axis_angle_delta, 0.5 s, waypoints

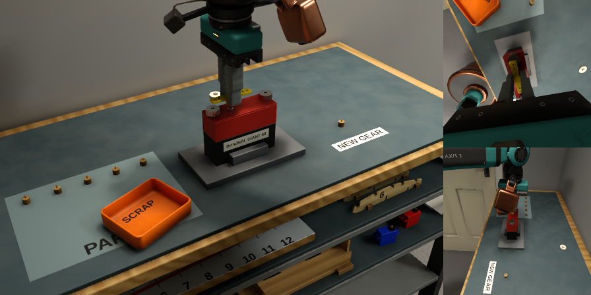R 633 429 142, 0 0 -100, 100 3 0, 15. Camera 6 755 520, 74 -36 -56, -45 -89 -2

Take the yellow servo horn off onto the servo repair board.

position: 1.1 -0.1 1.4; rotation: -0.36 0.49 0.79 0.6; gripper: 0.0
